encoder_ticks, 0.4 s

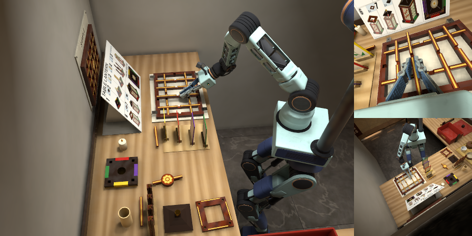R joints 11 48 -29 119 114 60 31, 561 -166 55, 72 27 -65, 34 -94 -1, 11. Torso joints 369. Base. Camera 299 983 1173, 17 -65 -74, -97 -25 0
2176,2596,1721,3406,3341,2728,2400,11,369,0,0,2048

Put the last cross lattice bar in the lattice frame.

2180,2616,1728,3402,3359,2733,2381,0,369,0,0,2048
